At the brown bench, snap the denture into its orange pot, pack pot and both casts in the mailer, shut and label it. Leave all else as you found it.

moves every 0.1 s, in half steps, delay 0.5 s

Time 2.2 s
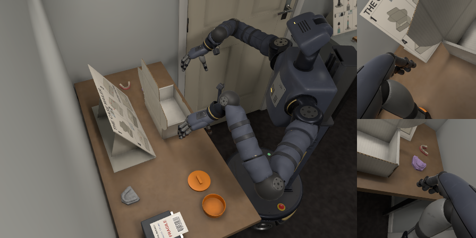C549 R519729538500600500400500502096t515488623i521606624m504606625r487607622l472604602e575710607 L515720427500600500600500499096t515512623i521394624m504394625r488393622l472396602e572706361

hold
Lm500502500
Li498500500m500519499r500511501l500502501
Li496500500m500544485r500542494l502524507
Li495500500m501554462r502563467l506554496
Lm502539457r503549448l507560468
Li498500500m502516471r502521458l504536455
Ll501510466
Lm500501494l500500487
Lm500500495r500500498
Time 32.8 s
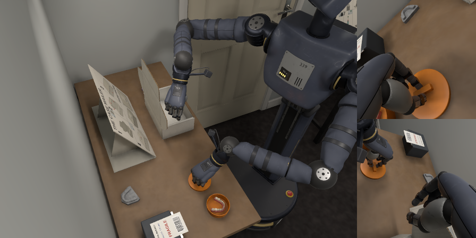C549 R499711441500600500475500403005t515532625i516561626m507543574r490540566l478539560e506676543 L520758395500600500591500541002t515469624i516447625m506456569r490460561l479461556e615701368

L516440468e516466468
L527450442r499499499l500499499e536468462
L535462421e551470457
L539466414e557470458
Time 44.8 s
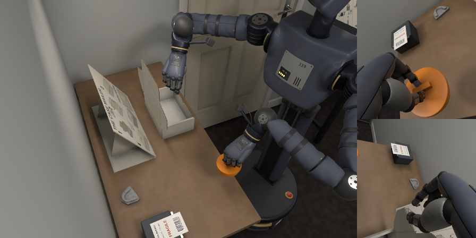C549 R497678447500600501470501405005t515532625i516561626m507543574r490540566l478539560e504665542 L546723396500600500583500556000t515463624i516442625m507455562r490458556l478459551e623687353

L500500502 B508499426
B508499428
B507499432
B506499438
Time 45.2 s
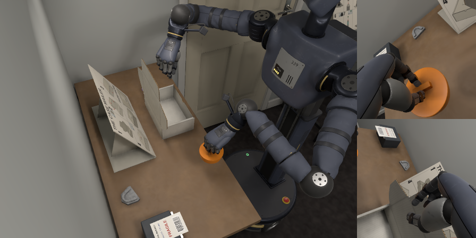C549 R491678467500600501456500410005t515532625i516561626m507543574r490540566l478539560e515665562 L531723409500600500590500543000t515463624i516442625m507455562r490458556l478459551e597687355

B506500446
B505500456
L501500497501500502500 B503500467
R500500496 B502500480
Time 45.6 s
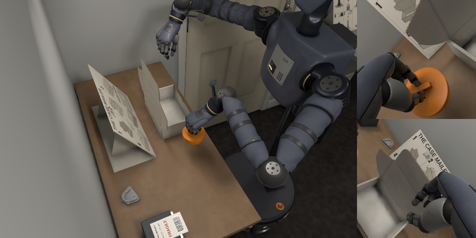C549 R489678501500600500435500424005t515532625i516561626m507543574r490540566l478539560e534665584 L513723434500600500598500518000t515463624i516442625m507455562r490458556l478459551e567687364

L502498495 B501500492
R500498496500500500500
hold
hold
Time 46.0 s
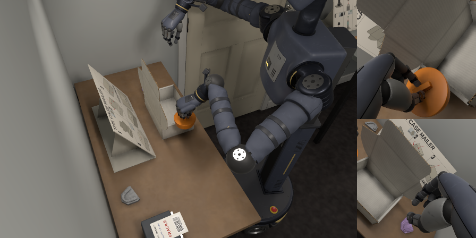C549 R492678523500600500423500437005t515532625i516561626m507543574r490540566l478539560e551665598 L505723453500600500600500502000t515463624i516442625m507455562r490458556l478459551e546687375

hold
L491500514500494500500
L479502529500488500500
L468504546500480500500
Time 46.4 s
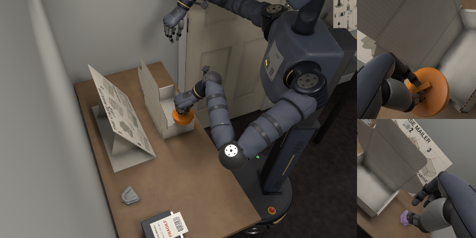C549 R493678527500600500420500440005t515532625i516561626m507543574r490540566l478539560e555665600 L503723457500600500600500498000t515463624i516442625m507455562r490458556l478459551e542687377

L458506558500474500500
L450506569500470500500
L447506575500468500500
L452506568500472500500e474494597
